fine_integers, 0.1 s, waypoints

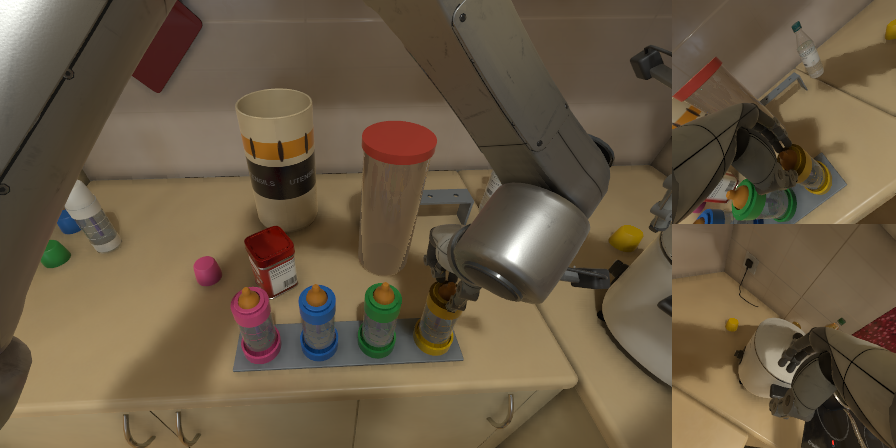R 505 -362 283, 0 0 -100, 26 -97 0, 49, tips 13 18 134, 26 84 135, 7 84 135, -11 44 71. L 455 -107 150, 1 0 -100, -99 -11 -1, 34, tips 14 -24 134, 26 -74 135, 7 -74 135, -11 -43 68. Base. Head 10 42. Camera 135 12 547, 73 12 -67, 17 -99 0
50451,-36208,28292,-31118,-4106,-4,4945,1326,1806,13377,2577,8383,13514,663,8358,13534,-1082,4383,7136,45514,-10707,15001,-23413,20892,-182,3426,1416,-2355,13381,2564,-7387,13505,695,-7416,13458,-1059,-4348,6796,0,0,0,1661,7336

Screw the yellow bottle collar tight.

50488,-36355,28339,-31109,-4104,6,4917,1339,1784,13378,2576,8400,13516,662,8362,13530,-1081,4382,7144,45456,-10684,13798,-23454,20929,13,1988,1443,-3092,13279,2564,-7079,13471,704,-7061,13420,-1061,-4349,6842,-23,13,-1,1571,7336
